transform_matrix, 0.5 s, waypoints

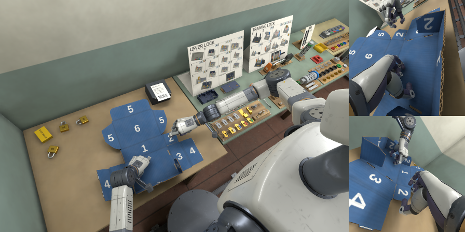R 439 -72 44, 23 31 -92, 29 88 37, 28, tips 16 17 107, 16 77 108, 6 44 74, -10 40 66, -21 39 59. L 416 157 -1, -2 -1 -100, -37 93 0, 28, tips 16 -17 106, 16 -77 107, 6 -44 74, -10 -40 66, -21 -39 60. Base. Camera 197 306 934, 32 -43 -84, -67 -73 12
right matrix: -0.930 0.285 0.230 0.439 0.348 0.885 0.310 -0.072 -0.115 0.368 -0.923 0.044; gripper: 0.028; thumb: 0.016 0.017 0.107; index: 0.016 0.077 0.108; middle: 0.006 0.044 0.074; ring: -0.010 0.040 0.066; little: -0.021 0.039 0.059
left matrix: -0.928 -0.372 -0.024 0.416 -0.372 0.928 -0.012 0.157 0.027 -0.003 -1.000 -0.001; gripper: 0.028; thumb: 0.016 -0.017 0.106; index: 0.016 -0.077 0.107; middle: 0.006 -0.044 0.074; ring: -0.010 -0.040 0.066; little: -0.021 -0.039 0.060
base: 0.000 0.000 0.000

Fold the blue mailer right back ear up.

right matrix: -0.936 0.252 0.244 0.469 0.324 0.889 0.325 -0.060 -0.135 0.383 -0.914 0.010; thumb: 0.016 0.018 0.107
left matrix: -0.930 -0.366 -0.033 0.415 -0.365 0.931 -0.013 0.157 0.036 0.000 -0.999 -0.015; gripper: 0.033; thumb: 0.015 -0.015 0.108; index: 0.015 -0.083 0.110
